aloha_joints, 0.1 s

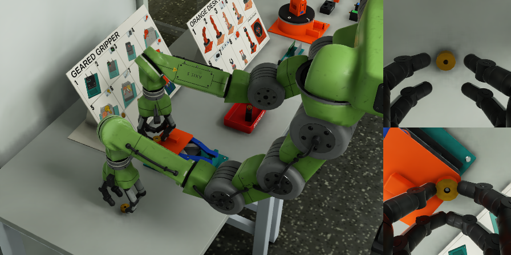R joints -19 39 6 58 133 131 114, 607 -11 937, 0 0 -100, 79 62 0, 19, tips 17 -17 147, 18 18 146, -18 4 142, -18 -7 142. L joints 3 22 12 73 130 135 126, 571 220 895, 0 0 -100, -100 2 0, 34, tips 18 25 146, 18 -25 146, -18 -25 147, -18 25 146. Torso joints 788. Base. Camera -108 1068 2130, 36 -65 -67, -88 -48 0
[0.047, 0.381, 0.202, 1.271, 2.272, 2.348, 2.205, 0.27, 0.018, 0.025, 0.146, 0.018, -0.025, 0.146, -0.018, -0.025, 0.147, -0.018, 0.025, 0.146, -0.339, 0.685, 0.108, 1.020, 2.318, 2.278, 1.988, 0.15, 0.017, -0.017, 0.147, 0.018, 0.018, 0.146, -0.018, 0.004, 0.142, -0.018, -0.007, 0.142, 0.788, 0.000, 0.000, 0.000]

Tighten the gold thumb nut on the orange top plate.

[0.047, 0.382, 0.201, 1.270, 2.272, 2.347, 2.206, 0.27, 0.018, 0.024, 0.146, 0.018, -0.025, 0.146, -0.018, -0.024, 0.146, -0.018, 0.025, 0.146, -0.338, 0.686, 0.107, 1.020, 2.319, 2.275, 1.995, 0.05, 0.017, -0.016, 0.146, 0.018, 0.015, 0.145, -0.018, 0.003, 0.141, -0.018, -0.005, 0.141, 0.788, 0.000, 0.000, 0.000]
